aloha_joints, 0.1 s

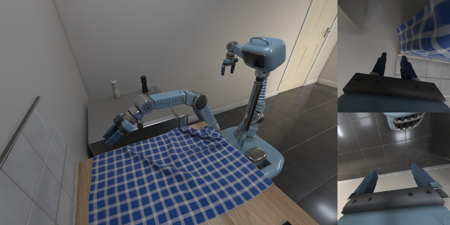R joints -12 12 16 64 -23 113 21, 425 -202 931, 0 0 -100, 0 100 0, 94. L joints 65 2 -35 60 8 40 -5, -5 860 944, -10 84 -53, -99 -10 3, 40. Torso joints 238. Camera -575 806 1405, 77 -33 -55, -41 -91 -4
[1.138, 0.039, -0.614, 1.051, 0.132, 0.700, -0.086, 0.43, -0.205, 0.203, 0.287, 1.109, -0.398, 1.981, 0.359, 1.00, 0.238]

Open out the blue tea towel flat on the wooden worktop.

[1.135, 0.042, -0.616, 0.982, 0.121, 0.766, -0.070, 0.43, -0.204, 0.202, 0.287, 1.109, -0.397, 1.981, 0.358, 1.00, 0.238]
